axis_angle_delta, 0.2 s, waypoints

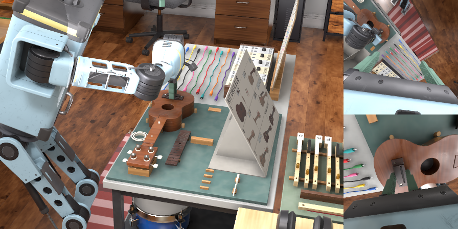R 438 126 884, 0 0 -100, -21 -98 0, 27. L 365 282 1211, 0 0 -100, -42 91 0, 110. Base. Camera 494 -1782 1878, -3 87 -49, 100 4 1

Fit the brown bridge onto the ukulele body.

right position: 0.0 0.0 -0.3; gripper: 0.0
left position: 0.1 0.0 -0.1; rotation: -0.09 0.99 -0.11 0.1
base: 0.0 0.0 0.0
